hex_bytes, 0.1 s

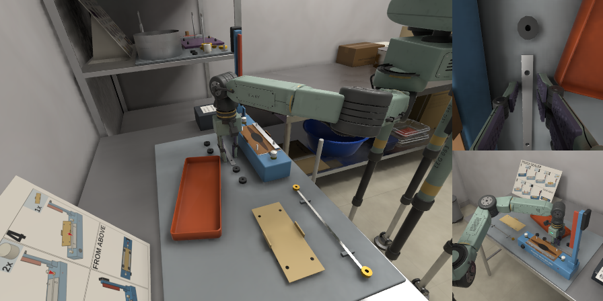R -17 452 664, 0 100 0, -96 0 -29, 28. Base. Camera 1281, -3 55 84, 100 6 0

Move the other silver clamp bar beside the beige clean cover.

8008007B4800800800C39800800800
